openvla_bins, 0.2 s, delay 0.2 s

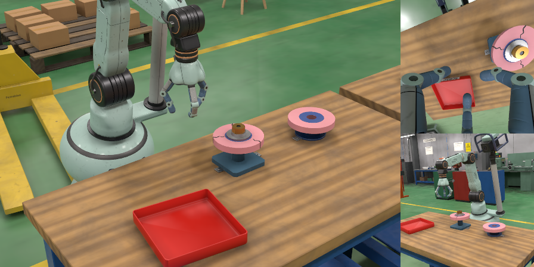R -33 -62 1613, 1 88 48, 98 10 -20, 57, tips 0 -43 144, 29 17 135, -29 17 135. Base. Camera 1786, -2 -88 -48

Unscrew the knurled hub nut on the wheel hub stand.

147 127 139 129 152 141 50 128 130 129 124 125 125 132 125 125 128 128 128
